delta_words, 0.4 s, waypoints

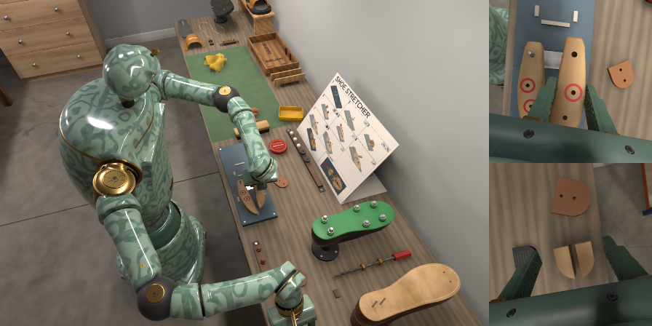R 92 945 211, 14 91 -38, -94 1 -33, 80. L 8 931 717, -6 91 41, 99 -1 16, 36. Base. Camera 1015, -3 75 66, 100 4 0

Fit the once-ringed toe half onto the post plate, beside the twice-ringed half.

R right 0 L down 10 tipaway 0 close 36 B500500500
